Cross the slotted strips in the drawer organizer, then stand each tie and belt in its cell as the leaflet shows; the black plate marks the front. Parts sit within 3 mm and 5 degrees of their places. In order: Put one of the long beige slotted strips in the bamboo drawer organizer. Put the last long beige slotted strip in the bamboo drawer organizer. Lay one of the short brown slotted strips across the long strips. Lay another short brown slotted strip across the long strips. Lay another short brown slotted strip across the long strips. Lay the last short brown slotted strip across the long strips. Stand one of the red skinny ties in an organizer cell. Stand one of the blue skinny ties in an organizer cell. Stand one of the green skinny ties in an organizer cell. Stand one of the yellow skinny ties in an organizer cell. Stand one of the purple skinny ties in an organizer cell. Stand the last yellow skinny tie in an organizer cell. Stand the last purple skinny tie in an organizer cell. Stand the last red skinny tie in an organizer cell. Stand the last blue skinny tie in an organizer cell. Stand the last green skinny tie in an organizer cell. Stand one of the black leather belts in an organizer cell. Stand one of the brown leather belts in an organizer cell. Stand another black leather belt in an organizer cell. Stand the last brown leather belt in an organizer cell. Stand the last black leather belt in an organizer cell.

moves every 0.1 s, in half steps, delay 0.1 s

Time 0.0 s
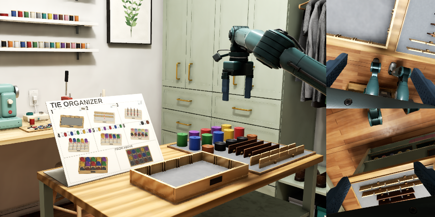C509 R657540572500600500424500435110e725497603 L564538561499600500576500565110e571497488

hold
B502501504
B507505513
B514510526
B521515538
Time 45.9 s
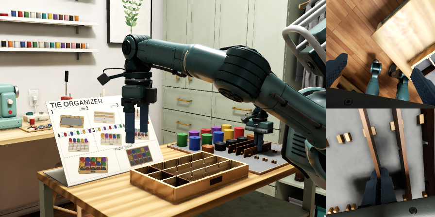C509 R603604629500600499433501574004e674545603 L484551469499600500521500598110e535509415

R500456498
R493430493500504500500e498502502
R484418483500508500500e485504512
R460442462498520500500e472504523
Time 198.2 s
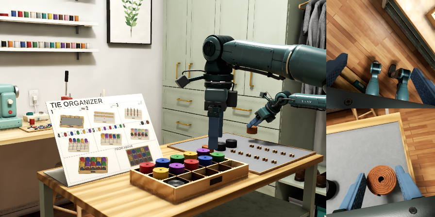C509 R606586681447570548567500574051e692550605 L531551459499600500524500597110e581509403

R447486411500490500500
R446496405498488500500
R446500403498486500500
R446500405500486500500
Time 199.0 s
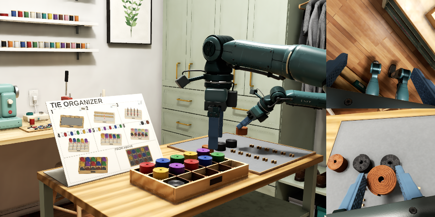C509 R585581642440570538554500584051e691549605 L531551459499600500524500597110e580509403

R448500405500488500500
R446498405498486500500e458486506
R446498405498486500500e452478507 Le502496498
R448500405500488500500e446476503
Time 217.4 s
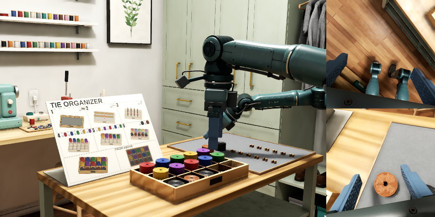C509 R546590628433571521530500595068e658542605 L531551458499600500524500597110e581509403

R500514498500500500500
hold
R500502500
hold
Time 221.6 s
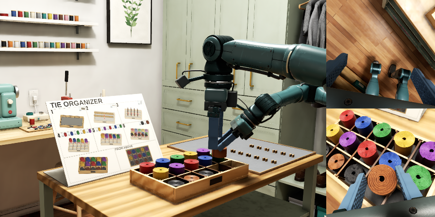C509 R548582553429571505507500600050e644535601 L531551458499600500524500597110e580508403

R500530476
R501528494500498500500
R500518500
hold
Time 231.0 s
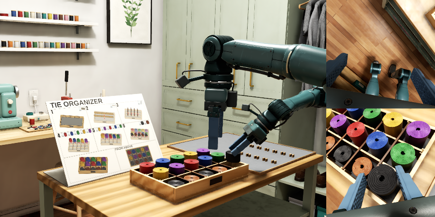C509 R561587560429571504505500600051e658539605 L531551459499600500524500597110e581508403

R500502500
R500500500
hold
R500502500
R498514502500498500500
R498530502
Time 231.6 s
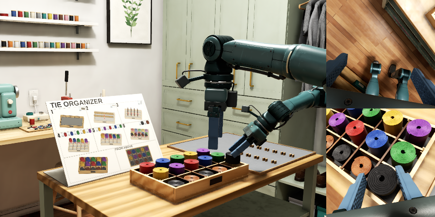C509 R561589560429571503505500600051e658540605 L531551459499600500524500597110e581508403

R498540502
R500542500
R500534500
R502522500
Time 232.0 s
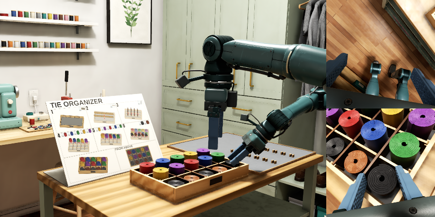C509 R561597560429571503505501600051e657543605 L531551459499600500524500597110e581508403

R502510500
hold
hold
R500504500500500500510
R500504500500500500505
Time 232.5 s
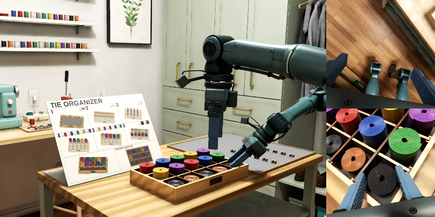C509 R561599560429570503505500600051e657544605 L531551458499600500524500597110e581508403

hold
hold
R500492498e500488500
R500470498
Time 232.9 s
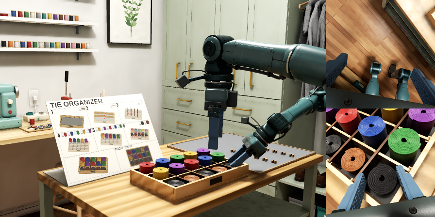C509 R561599560429570503505500600053e657544605 L531551459499600500524500597110e581508403

R506438501
R523418510
R545420524
R570438535
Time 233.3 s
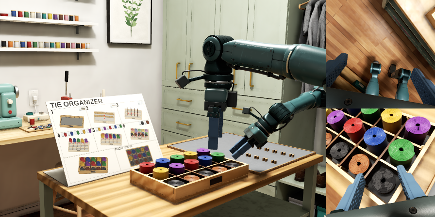C509 R563587561429570503505500600056e661540606 L531551458499600500524500597110e581508403

R585452542
R589458543
R578466538500500498540
R559476530500500498540
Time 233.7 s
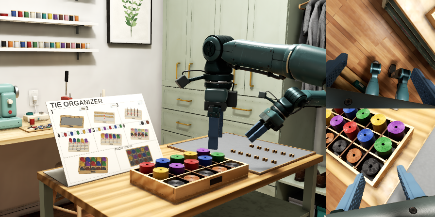C509 R580575570429570503505500600056e683545607 L531551459499600500524500597110e580508403

R534486519500500500540
R513494507500500500540
R502498502500500500534
hold
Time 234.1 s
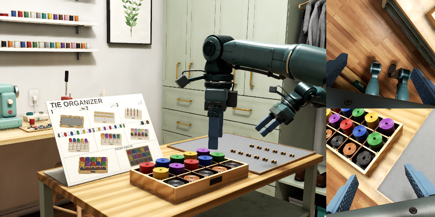C509 R588572574429570503504500600085e694550604 L531551459499600500524500597110e580508403

hold
hold
hold
hold
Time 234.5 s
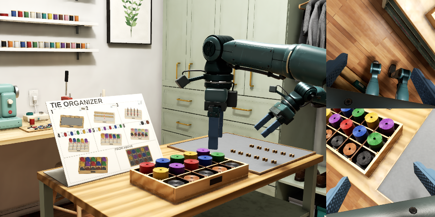C509 R588571574429570503504500600110e694550604 L531551459499600500524500597110e581508403

hold
hold
hold
hold
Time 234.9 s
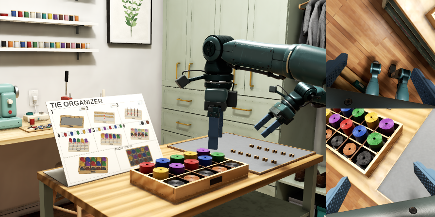C509 R588571574429570503504500600110e694550604 L531551459499600500524500597110e581508403

hold
hold
hold
hold
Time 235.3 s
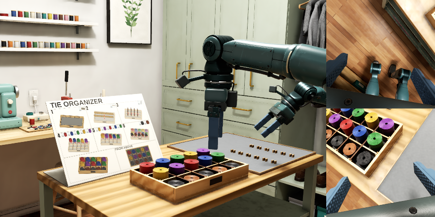C509 R588571574429570503504500600110e694550604 L531551459499600500524500597110e581508403

done
